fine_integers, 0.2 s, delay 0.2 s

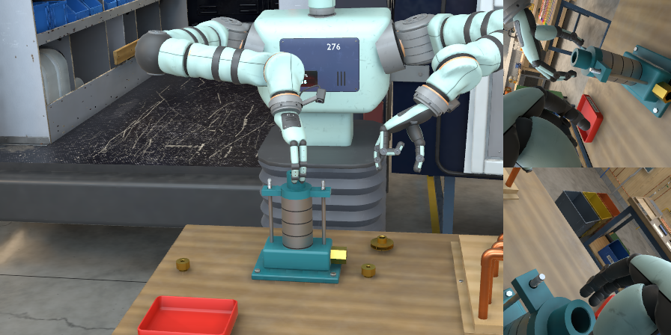R 505 1 205, 0 0 -100, 96 26 0, 48, tips 12 9 105, 17 70 105, 3 70 105. L 531 190 231, 40 -2 -92, 0 100 -2, 36, tips 12 -6 104, 13 -73 105, 5 -36 62. Base. Camera 1831 192 673, -93 -20 -32, -19 98 -4
50457,96,20479,-19074,-24951,63,4777,1237,933,10464,1742,6960,10522,333,6980,10525,53130,18988,23126,-69,27314,-233,3638,1232,-554,10403,1309,-7278,10516,479,-3627,6219,0,0,0

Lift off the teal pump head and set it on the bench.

50431,114,19748,-19043,-24973,38,4804,1250,898,10465,1741,6980,10522,329,6973,10529,53147,19198,23866,1163,27085,-273,3609,1242,-559,10405,1305,-7222,10514,477,-3656,6179,18,4,2
